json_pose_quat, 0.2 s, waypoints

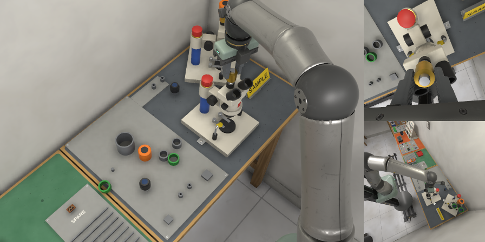R 501 -285 279, 1 -1 -100, -35 -94 0, 28. Base. Camera 113 361 1118, 37 -42 -83, -74 -67 1
{"arm": {"position": [0.501, -0.285, 0.279], "rotation": [0.003, 0.984, -0.179, 0.003], "gripper": 0.028}, "base": [0.000, 0.000, 0.000]}

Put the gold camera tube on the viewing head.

{"arm": {"position": [0.500, -0.285, 0.277], "rotation": [0.002, 0.984, -0.177, 0.001], "gripper": 0.000}}
